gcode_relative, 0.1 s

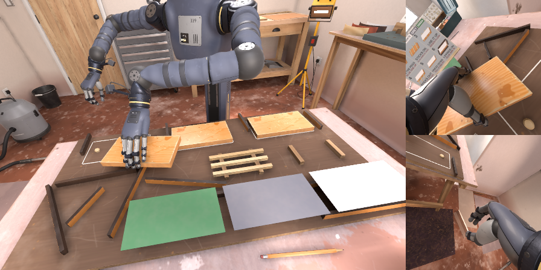R 460 -360 64, 0 0 -100, 99 14 0, 23, tips 15 28 125, 24 66 126, 6 65 126, -10 40 66, -22 39 60. L 621 133 85, 0 0 -100, -92 -40 0, 96, tips 15 19 120, 22 -114 121, 4 -112 124, -13 -112 119, -28 -100 105. Base. Camera 855 563 482, -63 -46 -63, -55 83 -6

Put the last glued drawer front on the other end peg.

T1 G91 G1 X0.0 Y0.0 Z0.0 A0.0 B0.0 C0.0 S22.7
T2 G91 G1 X0.2 Y-24.1 Z-3.3 A-0.2 B0.1 C2.2 S96.0
